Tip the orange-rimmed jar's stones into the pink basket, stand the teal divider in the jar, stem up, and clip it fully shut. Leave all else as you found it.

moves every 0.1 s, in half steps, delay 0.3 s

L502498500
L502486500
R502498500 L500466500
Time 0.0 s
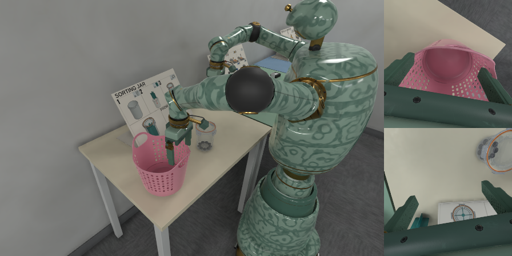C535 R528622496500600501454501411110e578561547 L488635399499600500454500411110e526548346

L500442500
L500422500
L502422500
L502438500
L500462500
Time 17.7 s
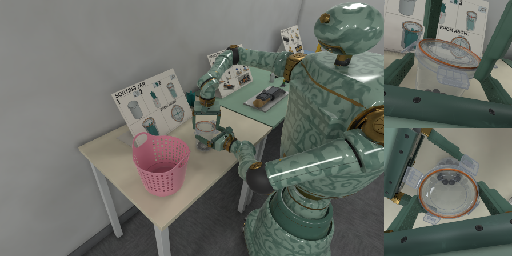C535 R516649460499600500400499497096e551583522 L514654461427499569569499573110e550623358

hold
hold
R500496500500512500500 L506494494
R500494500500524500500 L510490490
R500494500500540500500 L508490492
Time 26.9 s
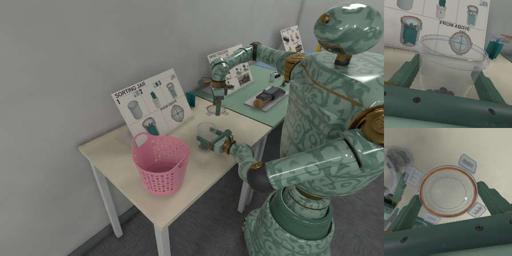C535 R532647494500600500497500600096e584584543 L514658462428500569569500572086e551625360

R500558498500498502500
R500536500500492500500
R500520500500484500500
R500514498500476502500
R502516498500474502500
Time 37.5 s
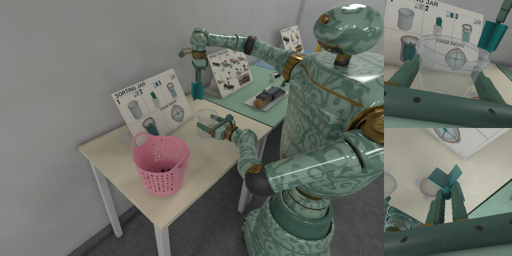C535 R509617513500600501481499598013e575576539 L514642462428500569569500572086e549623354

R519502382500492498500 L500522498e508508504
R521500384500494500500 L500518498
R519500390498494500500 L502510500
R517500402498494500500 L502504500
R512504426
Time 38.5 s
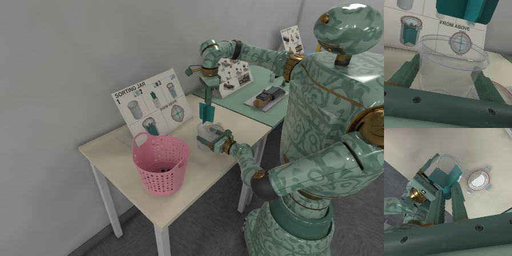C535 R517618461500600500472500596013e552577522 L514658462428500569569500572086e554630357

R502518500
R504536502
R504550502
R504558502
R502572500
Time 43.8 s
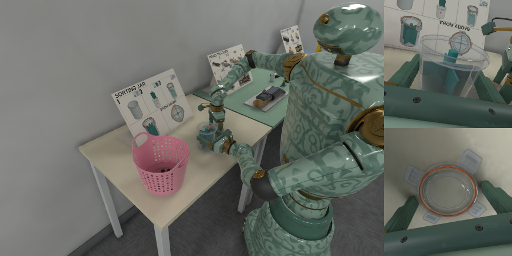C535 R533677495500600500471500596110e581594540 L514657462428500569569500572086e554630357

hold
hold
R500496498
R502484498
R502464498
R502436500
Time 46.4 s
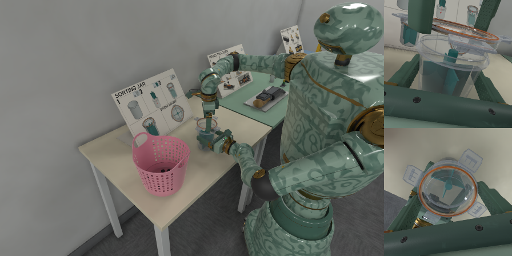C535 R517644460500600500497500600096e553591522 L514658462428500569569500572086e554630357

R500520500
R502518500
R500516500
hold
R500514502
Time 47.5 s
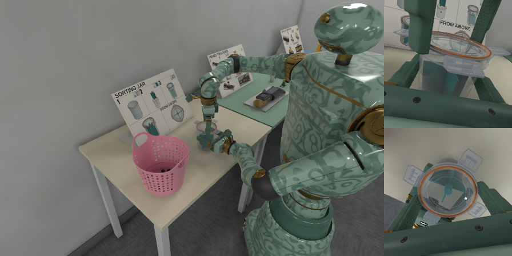C535 R517649460500600499497501600097e554594522 L514658462428500569569500572086e554630357

R502488500500502500500
R498472500500504500500
R498464500500516500500
R500464500500536500500
R500472500500554500500
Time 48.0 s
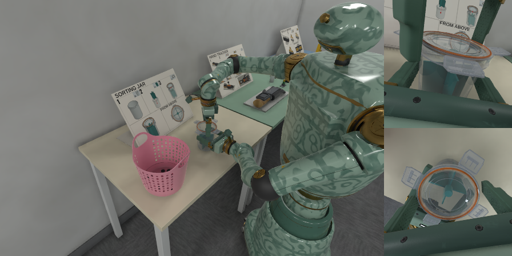C535 R517650460500600500498500600110e554594522 L514657462428500569569500572086e554630357

R500486500500566500500
R500498500500566498500
R502500500500558498500
R502508500502546500500
R500522498502532500500
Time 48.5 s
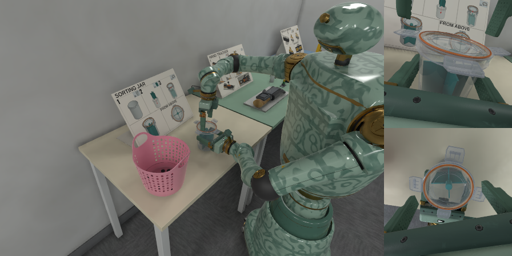C535 R517643460500600500540500592110e553593522 L514658462428500569569500572086e554630357

R502532498500520500500
R500534500500512500500
R502526500500506500500
hold
hold
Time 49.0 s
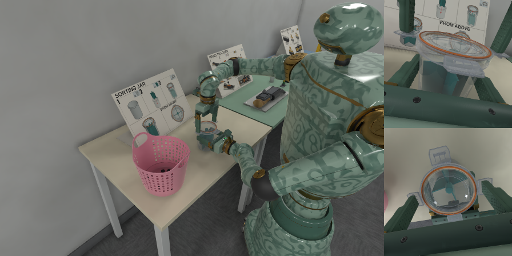C535 R516648460500600500567500574110e554597521 L514658462428500569569500572086e554630357

R500500500
hold
R500500500500500502483
hold
hold
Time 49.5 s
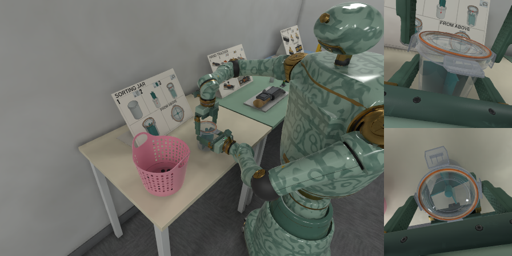C535 R517651460500600500568499573110e554599521 L514658462428500569569500572086e554630357

hold
hold
hold
hold
hold
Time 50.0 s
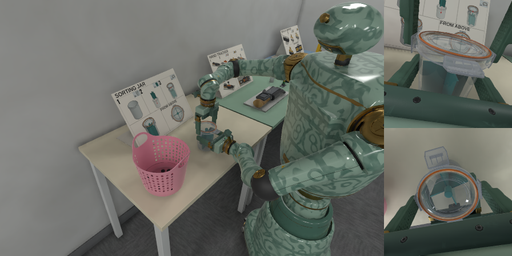C535 R517651460500600500569500573104e554599521 L514658462428500569569500572086e554630357

hold
hold
R500498498498500500510
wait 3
R502494500
R502478500500496500500
R500466500500484500500
R500464500500464500500
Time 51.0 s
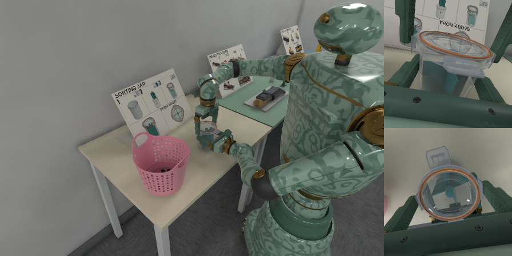C535 R516651460500600500568500573110e554599521 L514658462428500569569500572086e554630357

R500472500500444500500
R500484500500428500500
R500494500500418502500
R502498500500412502500
R502500500500412500500
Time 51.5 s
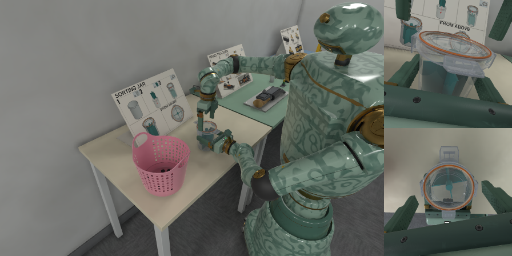C535 R516643460500600500543500590110e553594522 L514658462428500569569500572086e554630357

R502498500500412500500
R500498498500416500500
R500498500500428502500
R500504500500442502500
R502516500500458500500
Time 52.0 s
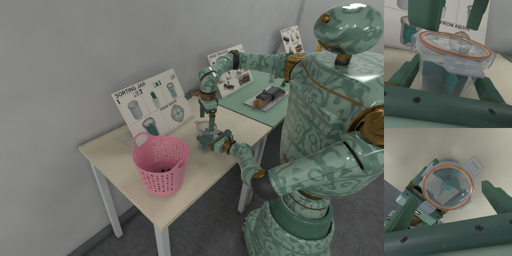C535 R516643460500600500465500594110e553589522 L514658462428500569569500572086e554630357

R502528500500472500500
R502534500500484500500
R500530500500490500500
R500520500
R500508500
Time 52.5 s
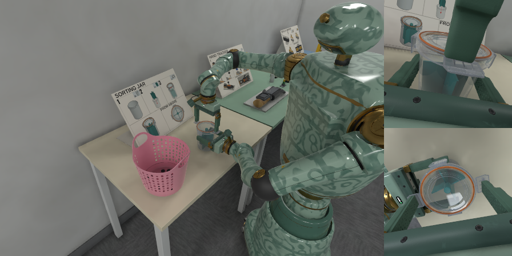C535 R516647460500600500429500571110e552588522 L514658462428500569569500572086e554630357

hold
hold
hold
R500500500500500502483
hold
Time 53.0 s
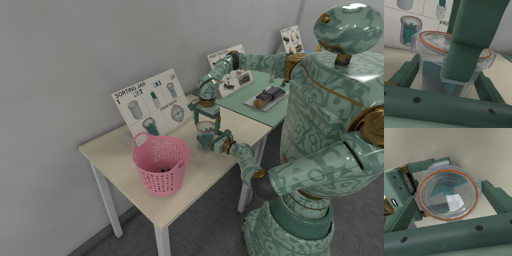C535 R516651460500600500427500568110e552589522 L514658462428500569569500572086e554630357

hold
hold
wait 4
R500498502502500500510 L502498498500500500524
hold
hold
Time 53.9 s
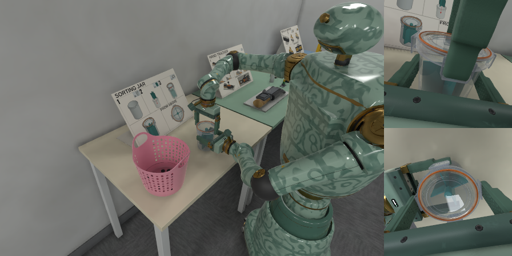C535 R517651460500600500427500568104e553590522 L514658462428500569569500572086e554629357

L502500500
R502494498
R504478498
R506458498 L504500496
R504438498 L516498484
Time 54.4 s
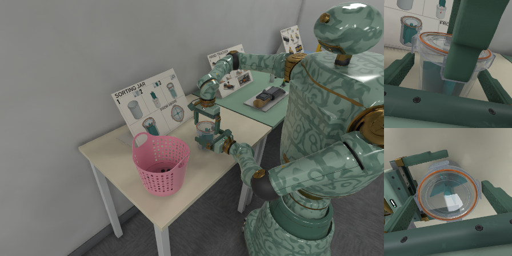C535 R516651460500600500427500568110e552589522 L514657462428500569569500572110e554629357

R502424500 L526498474
R502412500 L534498466
R502414500 L542496460
R502434500 L550492454e504508454
R502458498 L556486448e506508450
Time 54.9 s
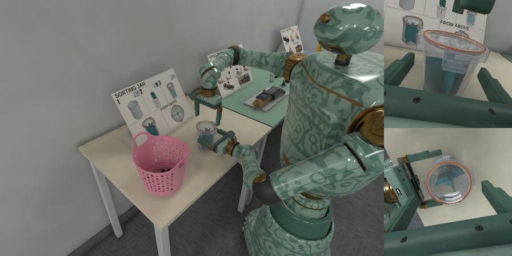C535 R517636460500600500427500568110e552583522 L518657458428500569569500572110e555630354

R500480500 L558482446e510510446
L554482450e516510450
L540486462e514508464
L526490478e510504478
L512496490
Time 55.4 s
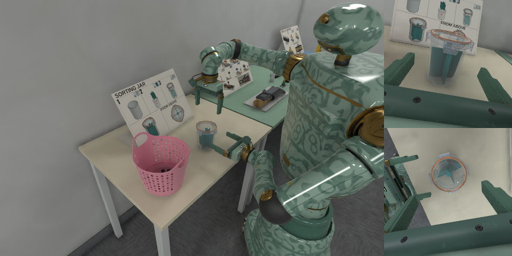C535 R517624460500600500427500569110e552576522 L532655445428501569569500572110e557633341

hold
hold
hold
L502498500
hold
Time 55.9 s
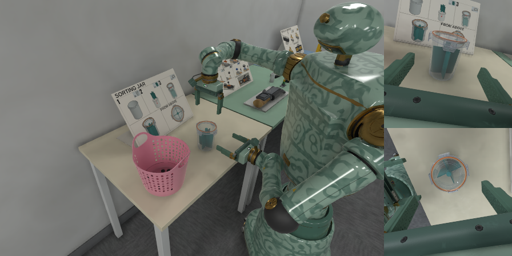C535 R517624460500600500427500569110e552576522 L536653441428500569569500572110e559634335

hold
hold
hold
hold
hold
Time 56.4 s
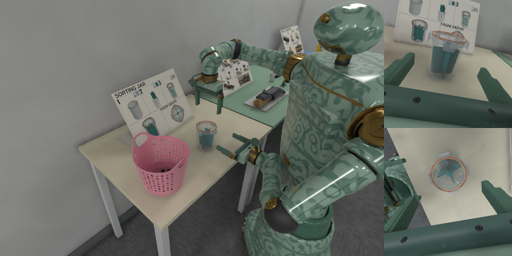C535 R517624460500600500427500569110e552576522 L536653441428500569569500572110e559634335

done
